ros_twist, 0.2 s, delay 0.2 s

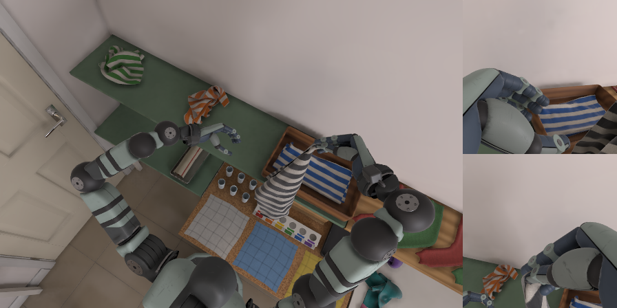R 460 -61 940, -5 87 -50, 100 4 -3, 0, tips 10 39 104, 18 40 105, 3 43 107, -11 38 102. L 462 138 714, 1 -87 -50, -100 -1 0, 37, tips 13 -15 105, 17 -64 106, 4 -65 105, -11 -65 102. Base. Camera 128 -4 1431, 39 17 -91, 51 -86 6

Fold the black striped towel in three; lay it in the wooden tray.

right_twist: {linear: {x: 0.001, y: -0.006, z: 0.000}, angular: {x: 0.00, y: 0.00, z: 0.00}}
right_gripper: {position: 0.000}
right_thumb: {thumb_x: 0.000, thumb_y: 0.000, thumb_z: 0.000}
right_index: {index_x: 0.000, index_y: 0.000, index_z: 0.000}
right_middle: {middle_x: 0.000, middle_y: 0.000, middle_z: 0.000}
right_ring: {ring_x: 0.000, ring_y: 0.000, ring_z: 0.000}
left_twist: {linear: {x: 0.001, y: -0.006, z: 0.000}, angular: {x: 0.00, y: 0.00, z: 0.00}}
left_gripper: {position: 0.037}
left_thumb: {thumb_x: 0.000, thumb_y: 0.000, thumb_z: 0.000}
left_index: {index_x: 0.000, index_y: 0.000, index_z: 0.000}
left_middle: {middle_x: 0.000, middle_y: 0.000, middle_z: 0.000}
left_ring: {ring_x: 0.000, ring_y: 0.000, ring_z: 0.000}
cmd_vel: {linear: {x: 0.000, y: 0.008}, angular: {z: 0.00}}
